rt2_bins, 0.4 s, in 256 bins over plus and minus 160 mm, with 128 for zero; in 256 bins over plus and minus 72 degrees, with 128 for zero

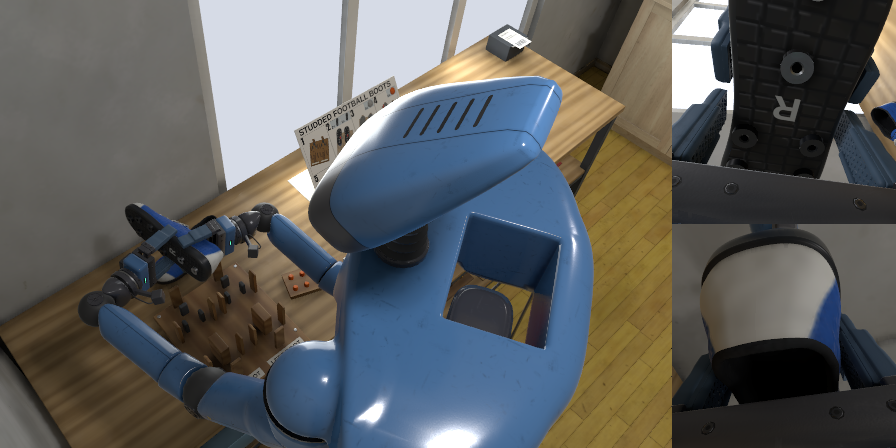R 533 -159 1187, 53 84 14, -10 -10 99, 82. L 575 -166 1190, -23 -97 -12, 11 10 -99, 94. Base. Camera -26 536 2388, 17 -59 -79, -95 -32 4

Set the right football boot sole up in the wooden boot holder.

0 128 128 128 128 128 128 59 128 128 128 127 128 128 109 128 128 128
